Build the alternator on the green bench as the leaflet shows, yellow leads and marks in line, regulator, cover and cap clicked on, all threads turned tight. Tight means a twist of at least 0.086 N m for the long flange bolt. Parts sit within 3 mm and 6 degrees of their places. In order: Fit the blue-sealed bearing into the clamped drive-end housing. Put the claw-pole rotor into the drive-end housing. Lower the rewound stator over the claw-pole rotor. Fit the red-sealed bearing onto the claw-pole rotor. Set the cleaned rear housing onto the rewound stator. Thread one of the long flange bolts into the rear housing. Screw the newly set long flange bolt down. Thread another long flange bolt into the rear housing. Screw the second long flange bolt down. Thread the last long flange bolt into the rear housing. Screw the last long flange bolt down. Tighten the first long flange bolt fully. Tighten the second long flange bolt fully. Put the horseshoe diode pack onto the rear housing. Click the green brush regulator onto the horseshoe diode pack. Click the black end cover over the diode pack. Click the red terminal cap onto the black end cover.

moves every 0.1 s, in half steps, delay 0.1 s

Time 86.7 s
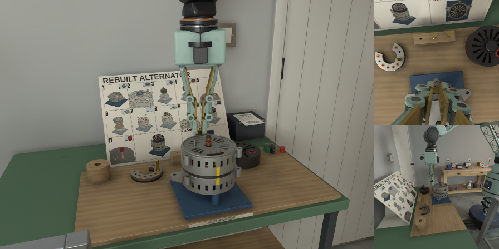C521 R507569437500600501600500495010e562435344

R500500498500580502500
R499500498500580500500
R499500498500580500500
R499500498500580500500
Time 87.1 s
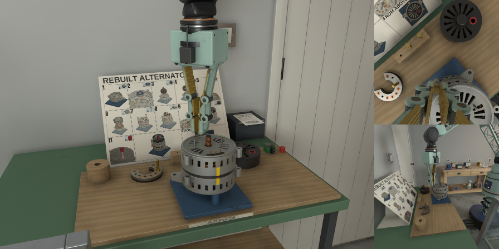C521 R507570437501600501578500437010e562435344

R500500498500580502500
R499500498500578502500
R499500498500578502500
R499500498500580500500
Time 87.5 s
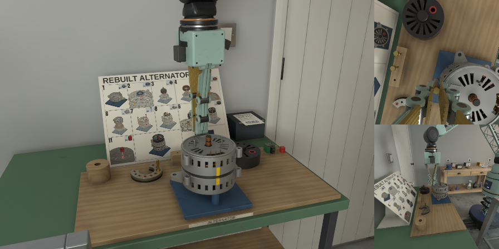C521 R507570437500600501527501404010e562435344

R499500498500580500500
R498500500500580502500
R498500500500580502500
R498500500500580500500
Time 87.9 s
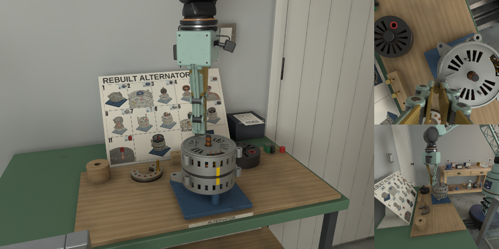C521 R507570437500600500466500406010e562435345

R498500500500578500500
R498500500500554500500
R498500500500522502500
hold
